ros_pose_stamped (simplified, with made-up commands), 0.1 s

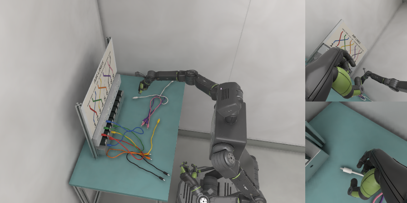R 650 -452 65, 32 49 -81, 26 -87 -42, 17, tips 17 24 107, 17 69 107, 6 44 74, -10 40 66, -21 40 59. L 210 180 249, 8 -99 9, -87 -11 -49, 17, tips 17 -25 106, 17 -69 108, 6 -44 75, -10 -40 66, -21 -39 59. Base. Camera 249 991 1746, 13 -63 -77, -98 -18 -2
right_pose: {position: {x: 0.6502, y: -0.4516, z: 0.0652}, orientation: {x: -0.948, y: -0.088, z: -0.189, w: 0.240}}
right_gripper: {position: 0.0172}
right_thumb: {thumb_x: 0.0173, thumb_y: 0.0243, thumb_z: 0.1066}
right_index: {index_x: 0.0172, index_y: 0.0694, index_z: 0.1073}
right_middle: {middle_x: 0.0065, middle_y: 0.0436, middle_z: 0.0743}
right_ring: {ring_x: -0.0098, ring_y: 0.0400, ring_z: 0.0658}
right_little: {little_x: -0.0210, little_y: 0.0396, little_z: 0.0591}
left_pose: {position: {x: 0.2101, y: 0.1799, z: 0.2493}, orientation: {x: 0.365, y: -0.569, z: 0.650, w: 0.348}}
left_gripper: {position: 0.0168}
left_thumb: {thumb_x: 0.0167, thumb_y: -0.0245, thumb_z: 0.1060}
left_index: {index_x: 0.0170, index_y: -0.0690, index_z: 0.1078}
left_middle: {middle_x: 0.0064, middle_y: -0.0438, middle_z: 0.0745}
left_ring: {ring_x: -0.0098, ring_y: -0.0401, ring_z: 0.0658}
left_little: {little_x: -0.0214, little_y: -0.0391, little_z: 0.0593}
base: {forward: 0.0000, left: 0.0000, turn_left: 0.000}

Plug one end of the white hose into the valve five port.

right_pose: {position: {x: 0.6598, y: -0.4549, z: 0.0486}, orientation: {x: -0.949, y: -0.074, z: -0.209, w: 0.222}}
right_gripper: {position: 0.0173}
right_thumb: {thumb_x: 0.0167, thumb_y: 0.0240, thumb_z: 0.1071}
right_middle: {middle_x: 0.0065, middle_y: 0.0437, middle_z: 0.0744}
right_ring: {ring_x: -0.0098, ring_y: 0.0400, ring_z: 0.0657}
right_little: {little_x: -0.0208, little_y: 0.0395, little_z: 0.0591}
left_pose: {position: {x: 0.2099, y: 0.1798, z: 0.2494}, orientation: {x: 0.365, y: -0.569, z: 0.650, w: 0.348}}
left_gripper: {position: 0.0170}
left_thumb: {thumb_x: 0.0166, thumb_y: -0.0244, thumb_z: 0.1061}
left_index: {index_x: 0.0166, index_y: -0.0690, index_z: 0.1078}
left_middle: {middle_x: 0.0064, middle_y: -0.0439, middle_z: 0.0748}
left_little: {little_x: -0.0209, little_y: -0.0390, little_z: 0.0587}
